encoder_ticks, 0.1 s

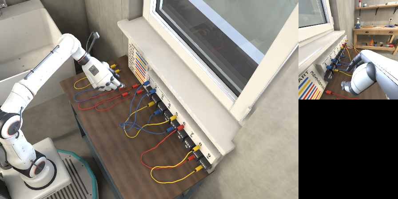R joints -30 -2 92 -84 106 105, 596 66 226, 59 -6 -80, -9 -100 0, 24, tips 21 35 177, 22 98 178, 9 62 105, -14 57 94, -30 56 85. Torso joints 179. Base. Camera 226 -631 1248, 35 43 -83, 83 -56 7
1712,2023,3096,1094,3253,3244,24,21,35,177,22,98,178,9,62,105,-14,57,94,-30,56,85,179,0,0,2048

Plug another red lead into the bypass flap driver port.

1671,2054,3082,1087,3290,3260,24,21,35,177,22,98,178,9,62,105,-14,58,94,-30,56,85,179,0,0,2048
